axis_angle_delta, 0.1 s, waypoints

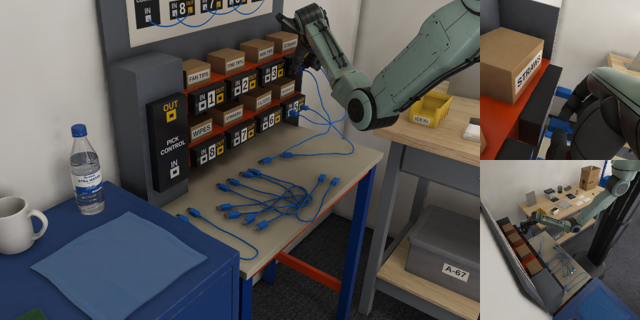R 725 -318 252, 39 0 -92, 5 -100 2, 3, tips 23 40 128, 24 70 131, 8 54 75, -14 52 67. Base. Camera -176 830 714, 63 -61 -48, -69 -72 2

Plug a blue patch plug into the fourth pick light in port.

position: 0.9 0.2 0.1; rotation: 0.83 -0.52 -0.19 0.2; gripper: 0.0; thumb: 0.3 1.8 -0.9; index: 0.4 -1.8 -1.1; middle: 0.0 0.0 0.0; ring: 0.0 0.0 0.0
base: 0.0 0.0 0.0
